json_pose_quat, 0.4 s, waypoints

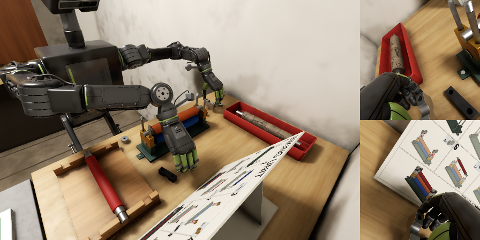R 599 79 874, 0 0 -100, 100 -9 0, 50, tips 14 13 124, 22 86 125, 4 70 124, -13 73 122, -27 75 109. L 405 443 874, -1 0 -100, -100 -7 1, 53, tips 14 -13 124, 22 -86 125, 4 -75 125, -13 -76 122, -28 -78 109. Base. Camera 867 -193 1321, -59 55 -60, 67 75 3
{"right": {"position": [0.599, 0.079, 0.874], "rotation": [0.001, 0.740, 0.673, 0.001], "gripper": 0.050, "thumb": [0.014, 0.013, 0.124], "index": [0.022, 0.086, 0.125], "middle": [0.004, 0.070, 0.124], "ring": [-0.013, 0.073, 0.122], "little": [-0.027, 0.075, 0.109]}, "left": {"position": [0.405, 0.443, 0.874], "rotation": [0.004, 0.730, -0.684, -0.004], "gripper": 0.053, "thumb": [0.014, -0.013, 0.124], "index": [0.022, -0.086, 0.125], "middle": [0.004, -0.075, 0.125], "ring": [-0.013, -0.076, 0.122], "little": [-0.028, -0.078, 0.109]}, "base": [0.000, 0.000, 0.000]}

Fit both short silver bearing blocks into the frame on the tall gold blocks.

{"right": {"position": [0.581, 0.073, 0.966], "gripper": 0.035, "thumb": [0.016, 0.030, 0.122], "index": [0.021, 0.070, 0.124], "ring": [-0.013, 0.074, 0.122]}, "left": {"position": [0.414, 0.421, 0.958], "gripper": 0.038, "thumb": [0.016, -0.030, 0.122], "index": [0.021, -0.069, 0.124], "middle": [0.005, -0.075, 0.125]}}
